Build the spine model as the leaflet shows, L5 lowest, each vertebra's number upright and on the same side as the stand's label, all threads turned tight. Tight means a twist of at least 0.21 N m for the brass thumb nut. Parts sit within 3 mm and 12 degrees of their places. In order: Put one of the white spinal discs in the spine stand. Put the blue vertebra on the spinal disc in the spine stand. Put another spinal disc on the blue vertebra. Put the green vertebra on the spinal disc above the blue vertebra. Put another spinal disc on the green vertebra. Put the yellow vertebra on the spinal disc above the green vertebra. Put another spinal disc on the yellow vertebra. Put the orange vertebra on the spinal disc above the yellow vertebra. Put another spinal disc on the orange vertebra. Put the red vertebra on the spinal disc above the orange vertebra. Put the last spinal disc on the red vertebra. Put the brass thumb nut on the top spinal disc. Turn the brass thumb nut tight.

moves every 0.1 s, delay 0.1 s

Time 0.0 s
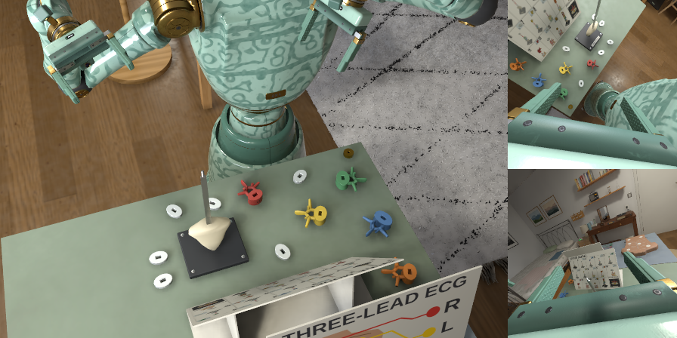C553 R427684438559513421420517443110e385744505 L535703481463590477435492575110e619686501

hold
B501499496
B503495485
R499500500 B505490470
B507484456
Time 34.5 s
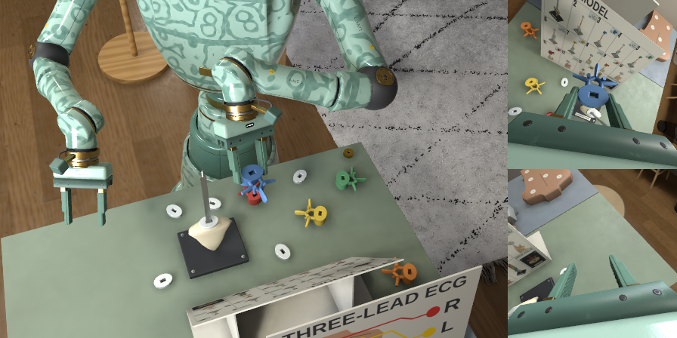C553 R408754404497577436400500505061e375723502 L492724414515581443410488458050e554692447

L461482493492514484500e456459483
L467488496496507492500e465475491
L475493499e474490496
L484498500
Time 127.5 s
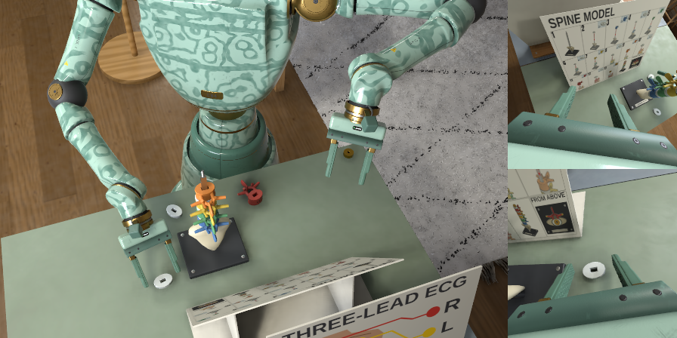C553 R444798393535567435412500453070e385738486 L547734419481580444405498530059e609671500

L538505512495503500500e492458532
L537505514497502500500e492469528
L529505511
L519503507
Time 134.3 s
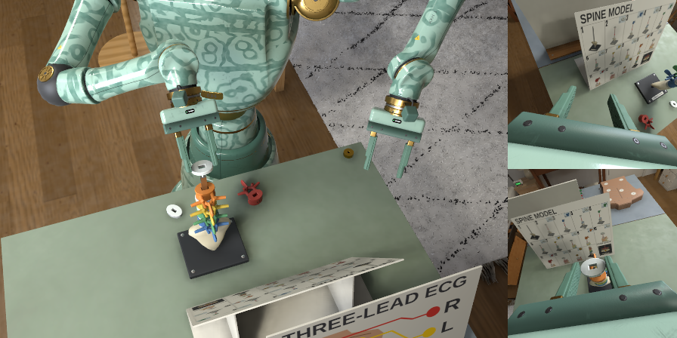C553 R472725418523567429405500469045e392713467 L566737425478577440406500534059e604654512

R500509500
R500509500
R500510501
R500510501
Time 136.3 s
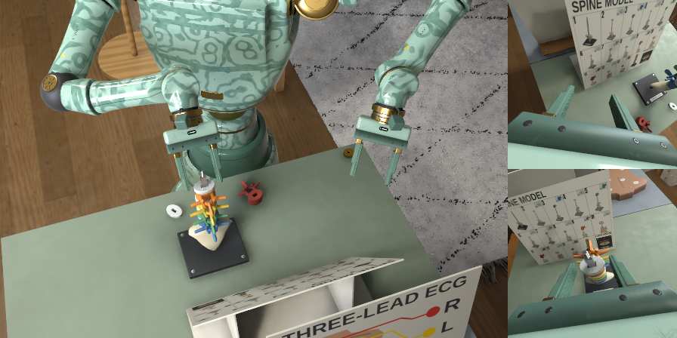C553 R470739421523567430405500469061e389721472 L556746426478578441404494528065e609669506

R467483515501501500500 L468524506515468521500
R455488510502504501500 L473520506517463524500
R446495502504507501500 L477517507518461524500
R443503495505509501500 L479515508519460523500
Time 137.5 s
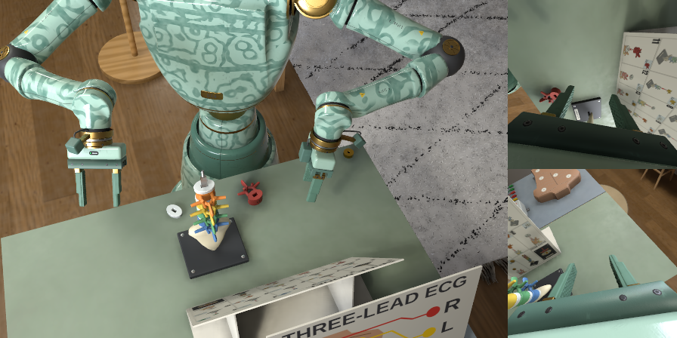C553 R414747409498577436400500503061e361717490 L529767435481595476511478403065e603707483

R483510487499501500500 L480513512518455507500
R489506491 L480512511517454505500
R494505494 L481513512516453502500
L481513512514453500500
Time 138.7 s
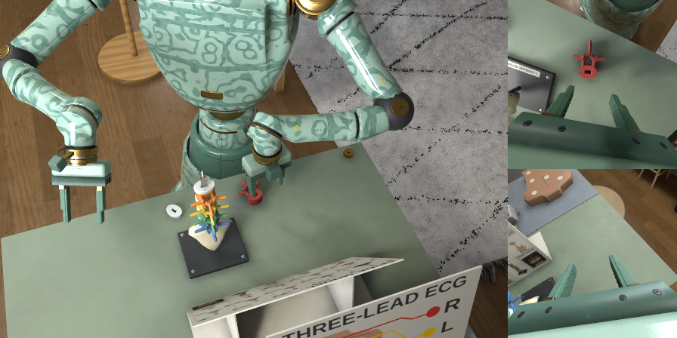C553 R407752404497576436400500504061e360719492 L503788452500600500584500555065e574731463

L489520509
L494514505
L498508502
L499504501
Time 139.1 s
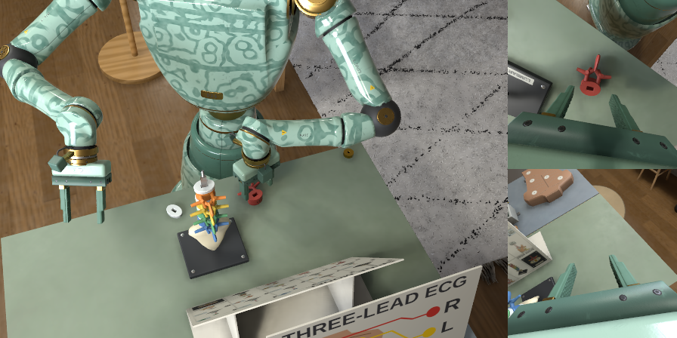C553 R407752404497576436400500504061e360719492 L499794454500600500580500560065e570735464

L500503501
hold
hold
hold
L499503499
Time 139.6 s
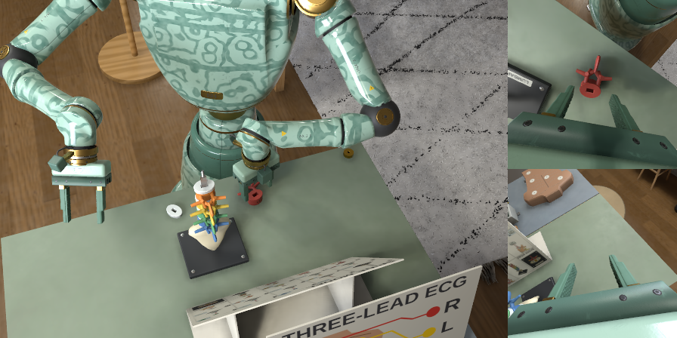C553 R407752404497576436400500504061e360719492 L499795454500600500580500560065e570736464

L498508499500501500500
L498512499
L499514499500502500500
L500513500500501500500
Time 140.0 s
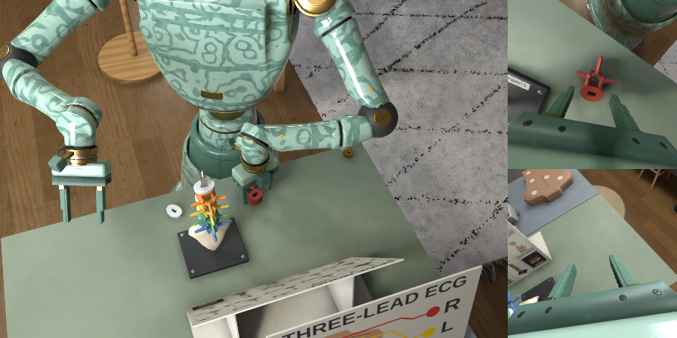C553 R407752404497576436400500504061e360719492 L499800453500600500581500558065e569738465

L500510501500500500490
L500506500
L500503500
hold
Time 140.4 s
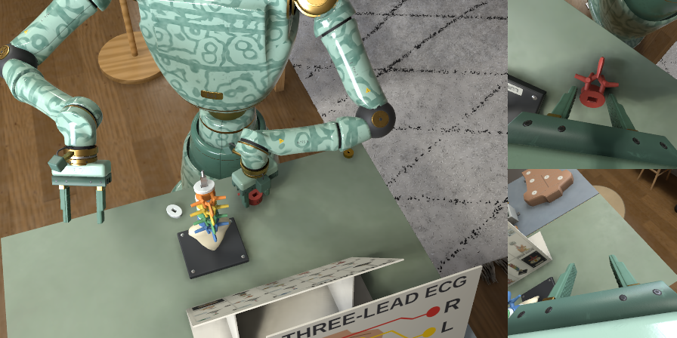C553 R407752404497576436400500504061e360719492 L499803453500600500581500558055e569739466

hold
L500500501500500500460
L500500501500500500460
L500500501500500500490
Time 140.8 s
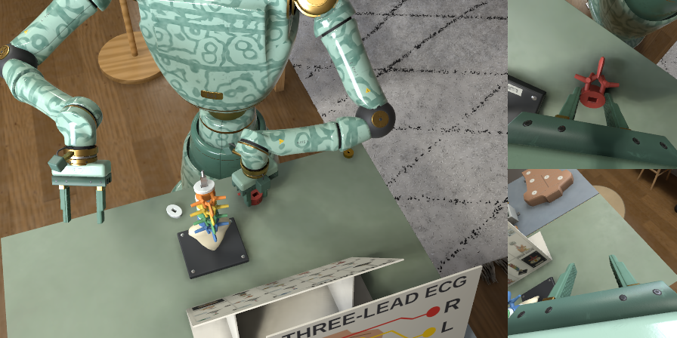C553 R407752404497576436400500504061e360719492 L499803453500600500581500558041e569739466

L500500500500500500490
L500499500500500500490
L500494500
L500488500
L500484500
L500484500
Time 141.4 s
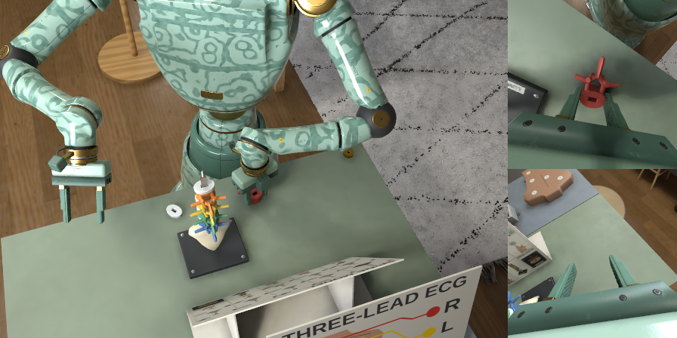C553 R407752404497576436400500504061e360719492 L499800453500600500581500558041e569737465

L500489501
hold
hold
hold
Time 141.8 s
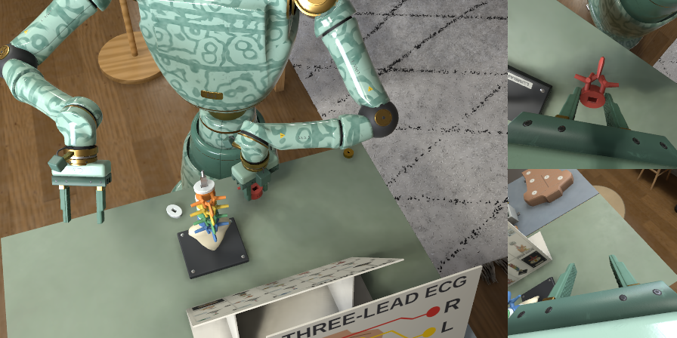C553 R407752404497576436400500504061e360719492 L499796453501600500581500558041e570736464

L499489499
L498477499500503501500
L496464497500513500500
L494457495501525500500e494482482
L491457493501538499500e491482481
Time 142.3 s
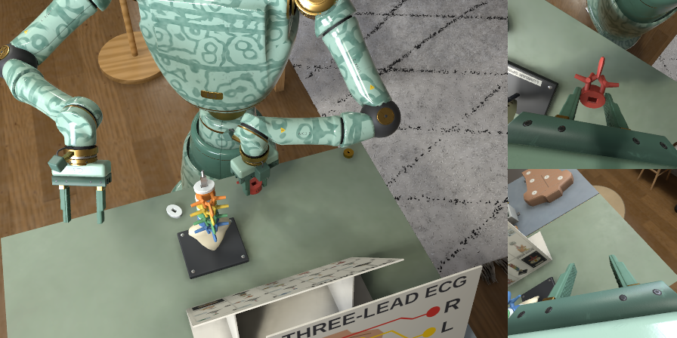C553 R407752404497576436400500504061e360719492 L498785452500600500588500548041e569730459

L490462493501547499500e488483482
L489465493501552499500e487484483
L488467493501552500500e486486485
L487467492501552500500e485487485
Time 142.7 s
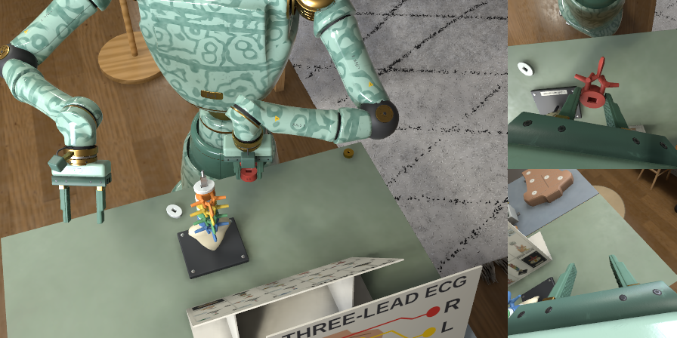C553 R407752404497576436400500504061e360719492 L493769450500600500598500481041e564724452

L487468492500552499500e484488486
L487469492500552499500e483488487
L487469492500552500500e482488488
L487469492501552500500e483483487
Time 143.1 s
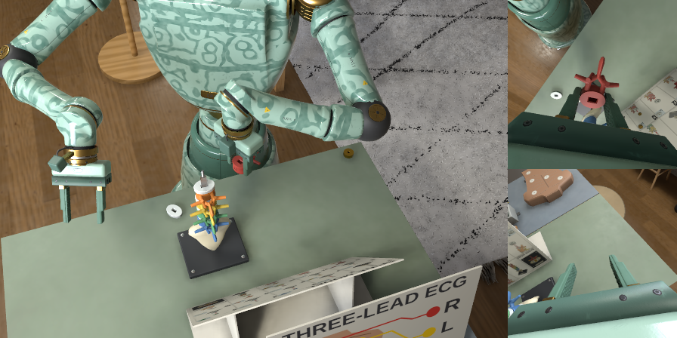C553 R407752404497576436400500504061e360719492 L489758447500600500566500425041e559720448

L487468493501552499500e484477486
L487468493500552499500e485471486
L487468494500552500500e487469488
L487468494500551500500e487468489
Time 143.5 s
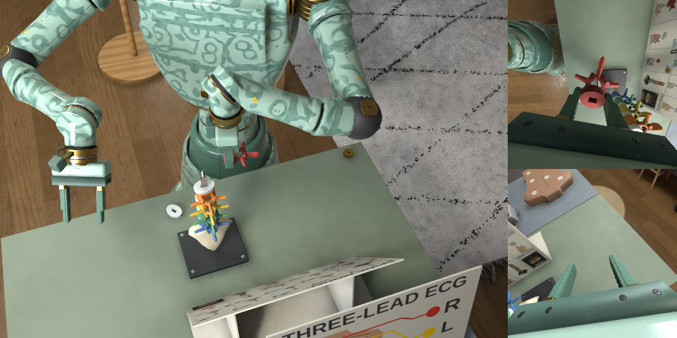C553 R407752404497576436400500504061e360719492 L483745443500600500496500400041e552711442

L487468493500551500500e488465491
L485468492501552500500e486465492
L483468490501550500500e483468494
L479471485500541500500e478475496
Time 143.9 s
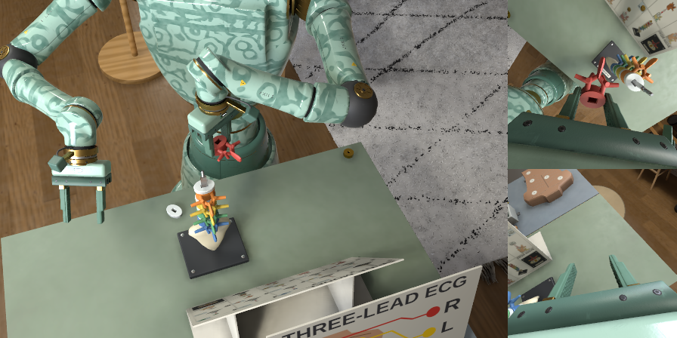C553 R407752404497576436400500504061e360719492 L476730440500600501422501437041e544693438

L476476480499531500500e475480497
L478486479499518500500e478488499
L483497482e481497499
L489501487e489501500
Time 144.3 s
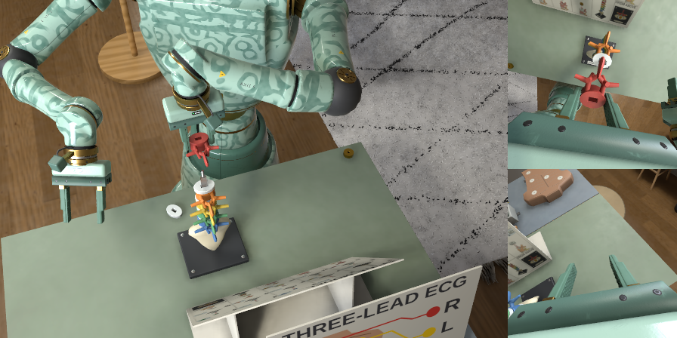C553 R407752404497576436400500504061e360719492 L468722433501600501404501470041e537688437

L495502493
L497500497
L498501498500500500500
hold
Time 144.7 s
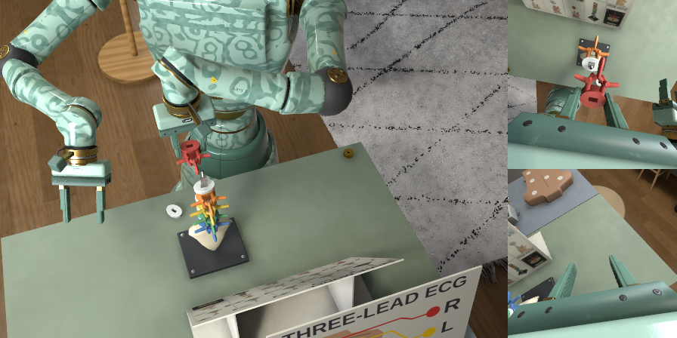C553 R407752404497576436400500504061e360719492 L465722429500600500404500471041e533688437

hold
hold
hold
hold
L505500495
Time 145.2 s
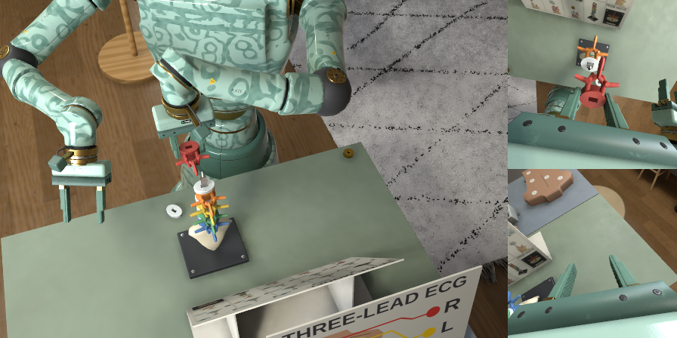C553 R407752404497576436400500504061e360719492 L464722429500600500404500471041e533688437

L509501489
L512502485
L513502485
L511502487
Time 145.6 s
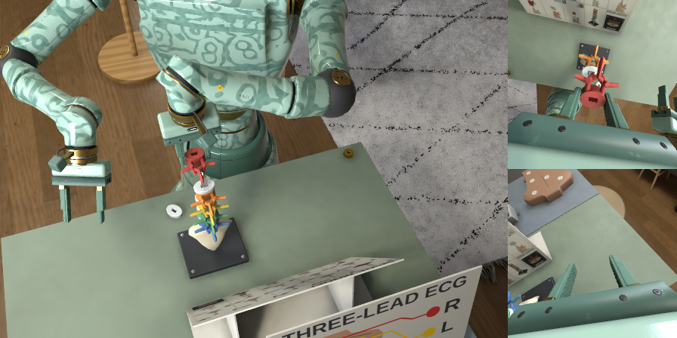C553 R407752404497576436400500504061e360719492 L469723423500600500404500471041e536690437

L508502491
L504503495
L502504498
L500506501
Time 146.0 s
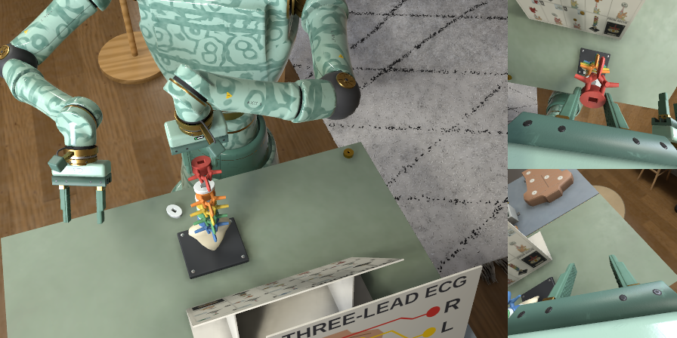C553 R407752404497576436400500504061e360719492 L471725420500600500404500471041e537691437

L500507502
L500508501
L500509500
L500510501
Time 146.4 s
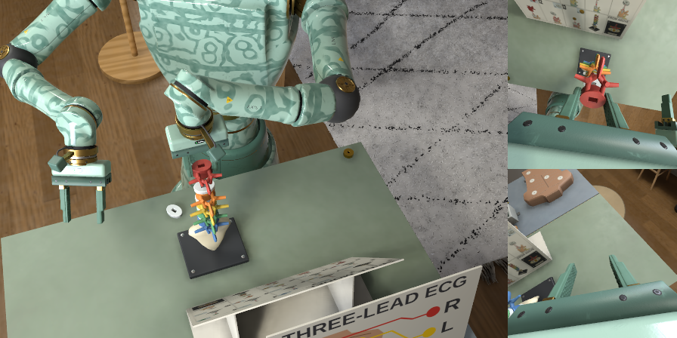C553 R407752404497576436400500504061e360719492 L471729420500600500404500471041e538694437

L500510501
L500510501
L500510501e500513501
L500513501
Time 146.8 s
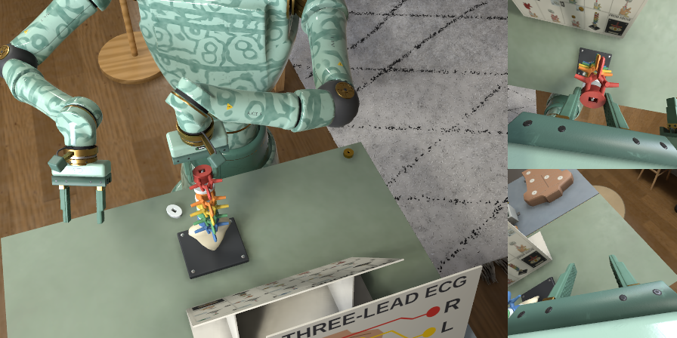C553 R407752404497576436400500504061e360719492 L471733420500600500404500471041e538698437

L500516501
L500512501
L500508501
L500505501
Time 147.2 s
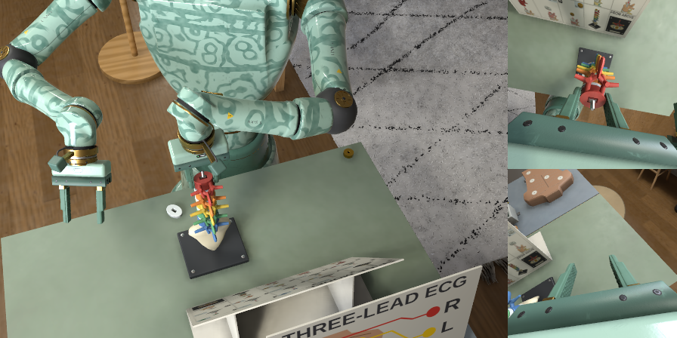C553 R407752404497576436400500504061e360719492 L471738420500600500404500471041e538702438

L500503501
hold
hold
R506504506500500500509 L500503501500500500516
R512509513 L500502502
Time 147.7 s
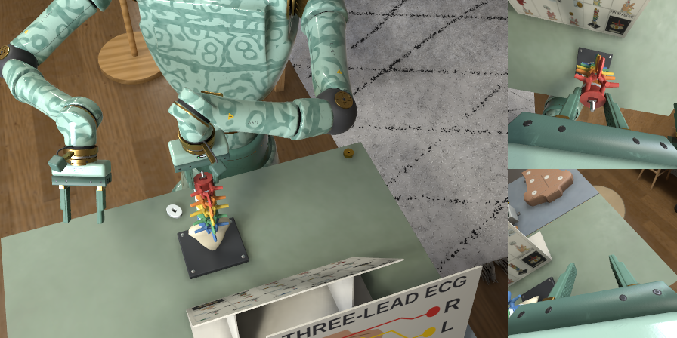C553 R408752404497576436400500504061e360719492 L471738420500600500404500471045e538704438

R519515520 L500492504
R524519525501502501500 L501480507
R529525531503506501500 L506469511
R531527533505511502500 L514462513499501500500
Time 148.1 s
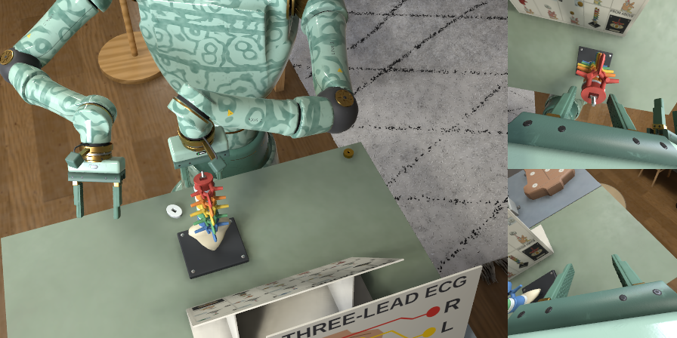C553 R416759413495577437400499506070e363725492 L471734422499600500404499471057e539697437

R532529534504515503500 L527460512496504501500
R532530534503517503500 L539463509493507502500
R531531533501519503500 L549471505491510503500
R530532532498520502500 L554480502489512503500
